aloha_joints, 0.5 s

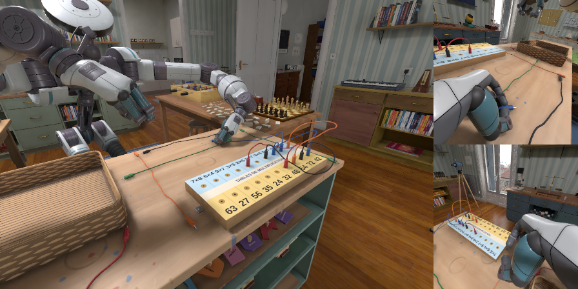R joints 137 64 -91 113 83 -53 64, 765 -192 228, 0 48 -88, 100 0 0, 11, tips 24 36 133, 26 81 135, 9 54 93. L joints 120 59 -100 90 141 -59 -30, 694 219 0, -53 -37 -76, -59 80 2, 0, tips 25 -43 133, 28 -68 136, 9 -54 79. Torso joints 283. Camera 1193 -467 372, -53 74 -41, 82 58 -2
[2.096, 1.023, -1.745, 1.573, 2.456, -1.034, -0.518, 0.00, 0.025, -0.043, 0.133, 0.028, -0.068, 0.136, 0.009, -0.054, 0.079, 2.394, 1.115, -1.583, 1.968, 1.453, -0.932, 1.109, 0.09, 0.024, 0.036, 0.133, 0.026, 0.081, 0.135, 0.009, 0.054, 0.093, 0.283]

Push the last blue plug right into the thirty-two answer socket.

[2.141, 1.017, -1.741, 1.572, 2.444, -1.047, -0.476, 0.00, 0.025, -0.052, 0.129, 0.030, -0.059, 0.131, 0.009, -0.056, 0.078, 2.394, 1.117, -1.583, 1.968, 1.453, -0.931, 1.108, 0.10, 0.024, 0.036, 0.133, 0.026, 0.081, 0.135, 0.009, 0.054, 0.093, 0.283]
